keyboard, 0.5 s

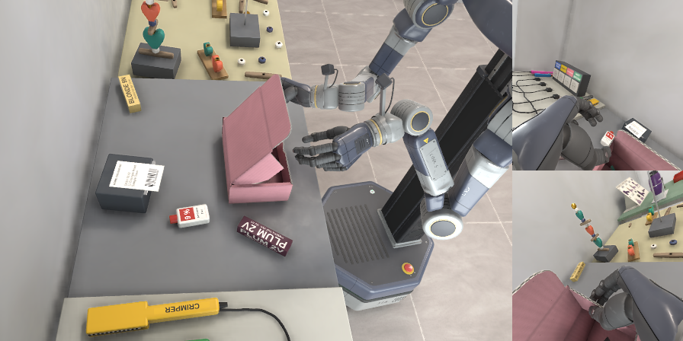R 88 756 780, -85 37 -38, -39 6 92, 0, tips 14 37 124, 23 50 125, 5 51 125, -10 43 56, -22 42 51. L 170 657 555, -84 50 23, 39 23 89, 43, tips 15 -18 124, 24 -76 125, 6 -76 125, -10 -41 66, -21 -39 60. Base. Camera 888, 8 80 59, 99 -10 0

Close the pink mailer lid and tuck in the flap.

L> a14 r42 w35 k16 e13 l3 x1
